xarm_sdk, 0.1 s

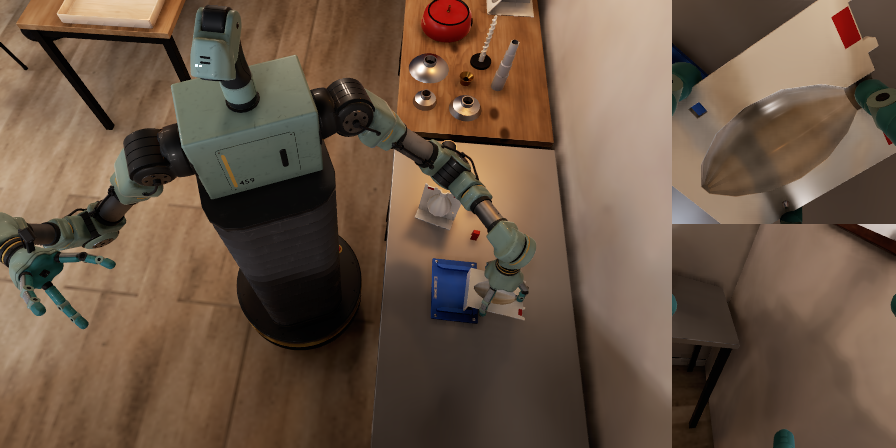R 292 -401 492, 76 64 -7, 64 -77 -4, 142, tips 0 -82 147, 71 41 147, -71 41 147. L 437 525 91, 17 5 -98, 53 84 13, 119, tips 0 61 151, 64 -28 148, -66 -30 148. Base. Camera 676 19 1290, -43 10 -90, 29 96 -3
right.set_servo_cartesian([291.9, -400.6, 492.3, -148.4, -85.2, 8.6])
right.set_gripper_position(850)
right.move_thumb(0.0, -81.8, 146.7)
right.move_index(70.7, 40.8, 146.7)
right.move_middle(-70.7, 40.8, 146.7)
left.set_servo_cartesian([436.9, 525.0, 91.4, 172.2, 7.0, 146.6])
left.set_gripper_position(713)
left.move_thumb(0.0, 60.5, 150.9)
left.move_index(64.0, -28.2, 148.3)
left.move_middle(-65.7, -30.3, 148.4)
base.move(0.0, 0.0, 0.0)

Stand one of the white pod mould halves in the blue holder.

right.set_servo_cartesian([291.9, -400.6, 492.3, -148.2, -85.3, 8.3])
left.set_servo_cartesian([430.9, 517.7, 118.2, 160.7, 6.3, 143.8])
left.set_gripper_position(626)
left.move_thumb(0.0, 60.6, 150.3)
left.move_index(41.7, -24.0, 150.9)
left.move_middle(-43.6, -24.9, 152.0)
base.move(0.0, 0.1, 0.0)
